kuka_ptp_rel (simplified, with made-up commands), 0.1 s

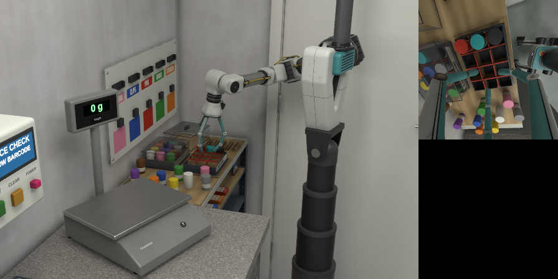R joints 64 35 -84 114 62 -84 -74, 526 -48 101, 12 9 -99, -88 46 -6, 56, tips 0 -35 200, 30 17 199, -30 17 200. Torso joints 504. Base. Camera -603 1605 878, 52 -78 -35, -83 -56 0

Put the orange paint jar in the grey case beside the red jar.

PTP_REL {A1 0.42, A2 -3.53, A3 -0.12, A4 -2.79, A5 0.43, A6 -0.72, A7 0.63}
GRIP(56.0)
